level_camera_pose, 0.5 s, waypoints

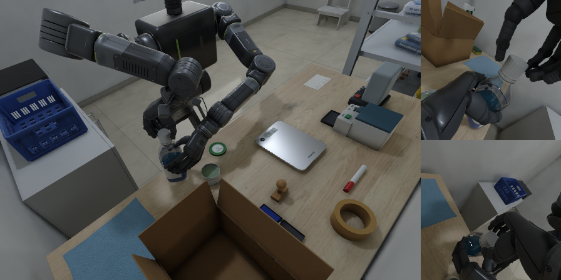R -189 484 510, 1 100 0, -96 1 29, 45, tips 15 17 124, 21 77 126, 4 78 126, -12 73 122, -28 76 109. L -193 595 516, -88 47 -1, -2 0 100, 67, tips 15 -7 124, 21 -90 125, 4 -90 125, -12 -89 122, -27 -87 110. Camera 1596, -7 71 70, 100 9 0
R453621377501600500404501529045t500500500i500500500m500500500r500500500l500500500 L452649379412547499498500600067t500500500i500500500m500500500r500500500l500500500

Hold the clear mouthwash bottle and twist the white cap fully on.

R453621378500600500431500428047t500499500i500501500m500499500r500504500l500503500 L452649379412547498498500600053t501471496i500517499m500509499r500505500
